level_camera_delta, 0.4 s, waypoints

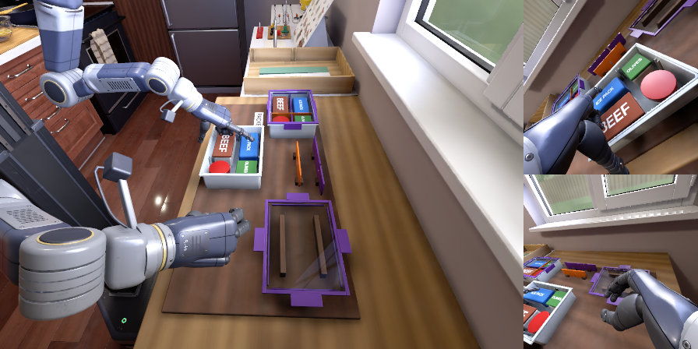R -80 367 257, 2 71 71, 100 0 -4, 20, tips 15 29 125, 23 64 125, 6 64 125, -10 40 66, -22 39 60. L -136 461 600, 0 99 14, -100 -1 4, 96, tips 11 18 120, 27 -143 97, 6 -43 74, -10 -40 66, -22 -39 60. Base. Camera 513, -2 71 70, 100 3 0

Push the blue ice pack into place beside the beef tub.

R500500500t500500499i500500500m500500500r500500500l500500500 L496497500501499504499t500500500i500500500m500500500r500500499l500500500 B500500500
